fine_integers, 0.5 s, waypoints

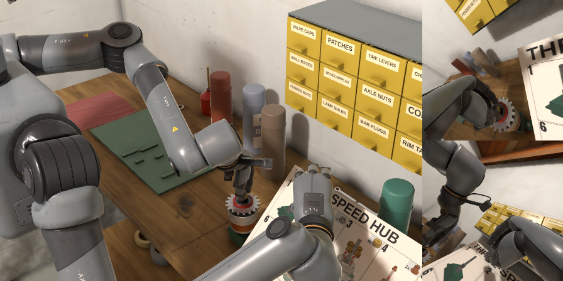R 472 -358 1131, 62 55 -56, 40 39 83, 12, tips 17 32 124, 25 61 124, 6 61 124, -14 61 121. L 448 -197 1042, 1 -1 -100, -77 -63 0, 11, tips 17 -33 123, 25 -62 125, 6 -59 124, -13 -40 66. Base. Camera -139 -918 1780, 48 68 -54, 80 -60 -5
47237,-35848,113055,9825,22693,11951,1249,1666,3234,12358,2480,6124,12448,560,6143,12433,-1386,6139,12129,44762,-19678,104232,28361,-13451,163,1133,1682,-3263,12332,2489,-6231,12480,560,-5862,12416,-1313,-4038,6595,0,0,0

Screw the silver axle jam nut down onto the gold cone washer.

47223,-35869,113055,9825,22691,11955,1251,1709,3186,12331,2472,6143,12453,560,6068,12460,-1394,6133,12131,44747,-19705,104179,20887,-23438,126,0,1781,-4093,12068,2435,-5536,12328,560,-5595,12306,-1319,-4042,6028,8,0,-3
